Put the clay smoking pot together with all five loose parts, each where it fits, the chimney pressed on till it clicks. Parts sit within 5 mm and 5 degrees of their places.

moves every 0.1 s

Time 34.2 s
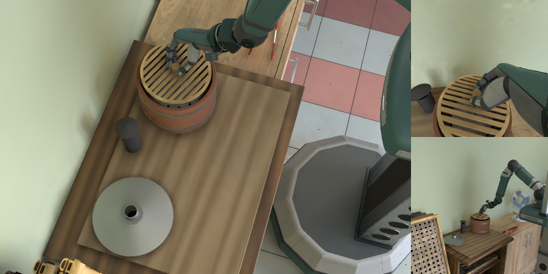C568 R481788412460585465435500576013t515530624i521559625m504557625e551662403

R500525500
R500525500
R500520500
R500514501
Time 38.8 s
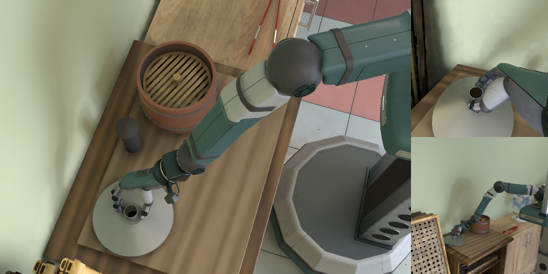C568 R453820332478582447407500538038t515520625i521573625m505573626e536703364

Rt500500499i500495500m500494500
R500501500i500495500m499499499
Ri500495500
Rt500501500i500495500
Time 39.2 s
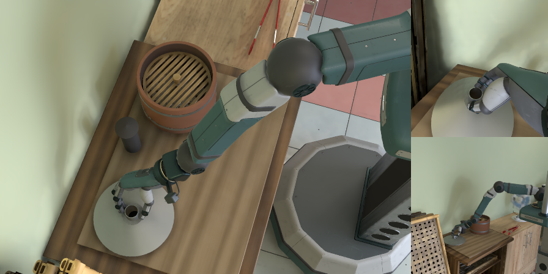C568 R453820332478582447407500538036t515518624i521567626m504571625e536704364

Ri500495500
Rt500502500i500499500
Rt501509499i500495499m500498500
Rt501517497i499491497m500495499
Rt502521495i499488495m500494498
R500499500i499488496m500493498
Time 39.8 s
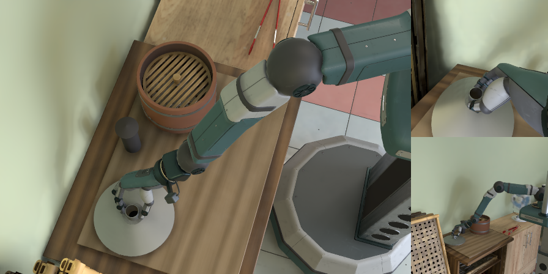C568 R453820332478582447407500538033t515520624i521564625m504571625e536703364

R500490500t502521495i499487496m500492498
R500479500
R501464503t502520496
R503454507500501500500
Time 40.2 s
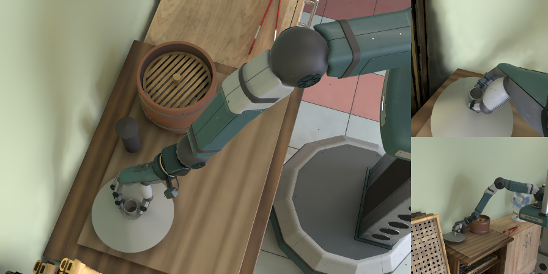C568 R454810334478582447408500538032t515521624i521564625m503571626e537696365

R504449512500502500500
R506451517500502500500
R509455524500503500500
R511459530500505500500
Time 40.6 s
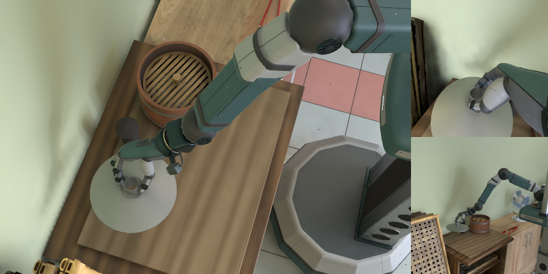C568 R457790342476582448409500542032t515521624i521564625m503571626e542677369

R513466537500506500500
R515473541500507500500
R516480545500507500500
R516486547500508500500
